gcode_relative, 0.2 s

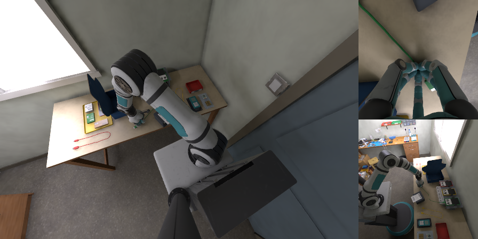R 505 242 864, 5 -10 -99, -44 89 -11, 8, tips 0 -12 145, 11 -3 145, 7 10 144, -7 10 144, -10 -3 145. Base. Camera -1 160 1693, 42 -21 -89, -44 -90 0

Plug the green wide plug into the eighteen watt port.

G91 G1 X0.2 Y0.1 Z1.9 A0.0 B0.0 C0.0 S3.8
